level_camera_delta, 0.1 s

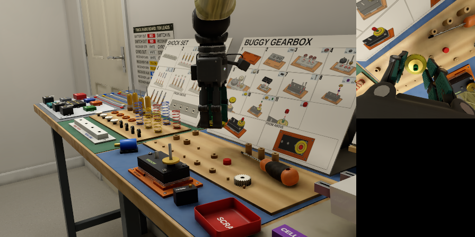R 74 209 842, -1 100 0, -34 -1 -94, 48. Camera 291, -1 24 97, 100 6 0

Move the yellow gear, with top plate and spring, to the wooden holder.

R504534508501490499495
